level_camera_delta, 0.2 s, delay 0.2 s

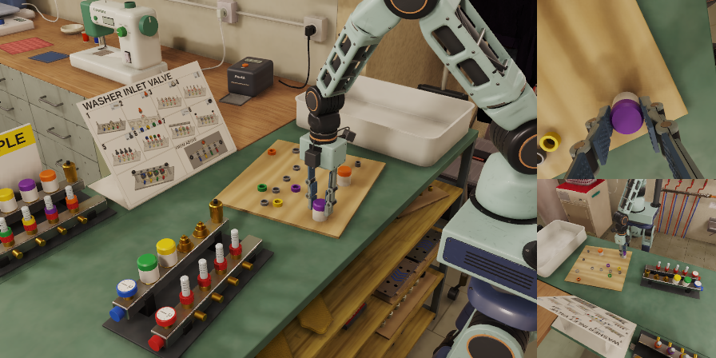R 122 714 1057, 1 100 0, 76 -1 -65, 36. Base. Camera 765, -1 52 86, 100 1 0

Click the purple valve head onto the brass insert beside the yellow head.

R500486500500500500490 B500500500
